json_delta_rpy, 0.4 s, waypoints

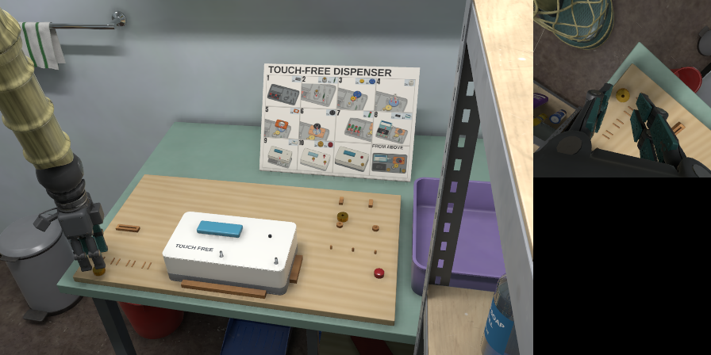R 543 -234 75, 0 -1 -100, 98 21 0, 42. Base. Camera -252 -736 866, 80 10 -59, 6 -99 -8

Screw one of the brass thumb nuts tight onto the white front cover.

{"arm": {"position": {"x": 0.4, "y": 1.4, "z": -36.2}, "rotation": {"roll": 0.3, "pitch": -0.4, "yaw": 0.0}}}
